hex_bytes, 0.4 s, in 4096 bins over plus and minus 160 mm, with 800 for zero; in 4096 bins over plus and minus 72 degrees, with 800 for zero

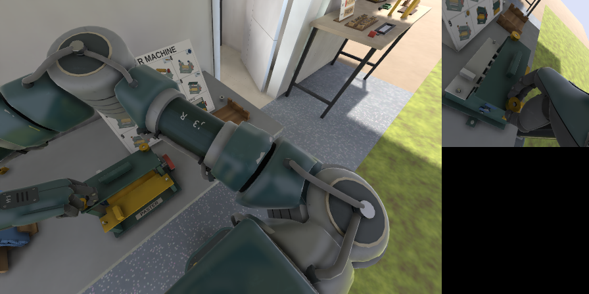R -340 392 93, 0 100 0, 79 0 61, 19, tips 15 30 124, 24 63 125, 6 65 125, -10 42 56, -22 41 51. Base. Head -39 57. Camera 547, 0 84 55, 100 0 0

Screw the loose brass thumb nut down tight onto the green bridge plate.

8008008007FA807D0BF477FA7D7811800800800805812811800800800800800800800800800800800
